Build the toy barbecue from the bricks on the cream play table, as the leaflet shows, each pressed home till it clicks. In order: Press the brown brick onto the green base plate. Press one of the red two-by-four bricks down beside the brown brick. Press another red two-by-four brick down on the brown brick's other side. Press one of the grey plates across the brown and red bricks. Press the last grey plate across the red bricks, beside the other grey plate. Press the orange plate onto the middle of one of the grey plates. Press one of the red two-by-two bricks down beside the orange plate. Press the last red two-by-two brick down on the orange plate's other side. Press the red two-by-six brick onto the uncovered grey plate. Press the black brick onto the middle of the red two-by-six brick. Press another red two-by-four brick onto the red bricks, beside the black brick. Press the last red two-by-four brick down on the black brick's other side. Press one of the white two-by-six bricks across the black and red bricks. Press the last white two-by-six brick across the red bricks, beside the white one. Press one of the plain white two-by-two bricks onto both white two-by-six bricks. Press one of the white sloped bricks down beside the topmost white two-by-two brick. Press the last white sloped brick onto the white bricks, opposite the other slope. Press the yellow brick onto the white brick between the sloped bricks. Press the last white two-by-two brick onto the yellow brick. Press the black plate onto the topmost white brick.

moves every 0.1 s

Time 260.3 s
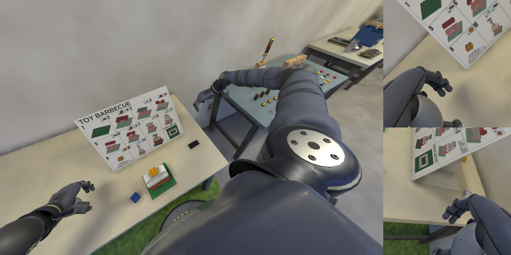C553 R524643395500600500400500495050t515514624i523579625m506579625r490540566l479539560e587559342 L408636270500600500540500408050t515486624i524421625m506421625r490459566l479461559e386584173 E463553

R510513515
R505508508
R502505504
R500502501500501500500
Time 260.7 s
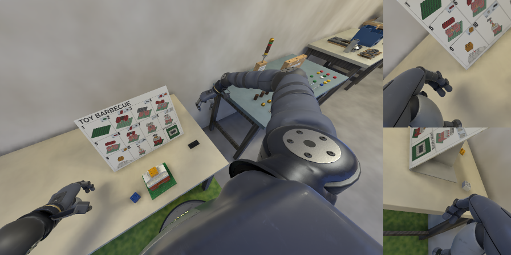C553 R527647400500600500400500496050t515514624i523579625m506579625r490540566l479539560e583562343 L408636270500600500540500408050t515486624i524421625m506421625r490459566l479461559e386584173 E463553

hold
hold
hold
B501500501
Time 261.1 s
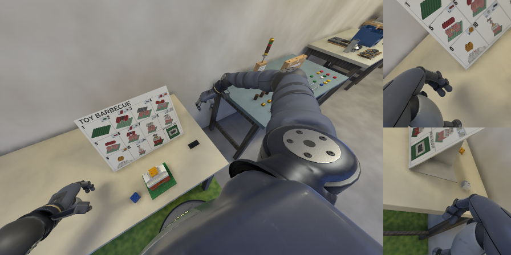C553 R527647400500600500400500497050t515514624i523579625m506579625r490540566l479539560e584562343 L408636270500600500540500408050t515486624i524421625m506421625r490459566l479461559e386584173 E463553

B509500511
B524501527
R495501501 L497502501 B539501539
R494503503 B546501542
